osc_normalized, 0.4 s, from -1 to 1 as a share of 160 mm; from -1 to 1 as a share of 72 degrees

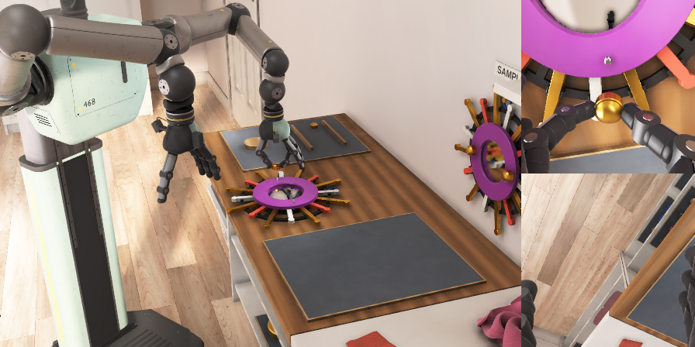R 480 -74 268, 0 0 -100, 0 100 0, 126, tips 0 -75 145, 23 74 147, 0 74 147, -23 74 147. L 303 461 65, 1 1 -100, -79 -61 -2, 20, tips 0 20 144, 23 -78 146, 0 -17 146, -23 -78 145. Base. Camera 1490 -1001 939, -59 68 -43, 77 63 -4

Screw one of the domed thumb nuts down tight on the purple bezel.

[-0.002, 0.000, 0.001, 0.000, 0.000, 0.000, -1.00, 0.000, 0.000, 0.000, 0.000, 0.000, 0.000, 0.000, 0.000, 0.000, 0.000, 0.000, 0.000, 0.080, -0.098, -0.012, -0.007, 0.000, 0.130, 0.93, 0.000, 0.000, 0.000, 0.000, 0.000, 0.000, 0.000, 0.000, 0.000, 0.000, 0.000, 0.000, 0.000, 0.000, 0.000]
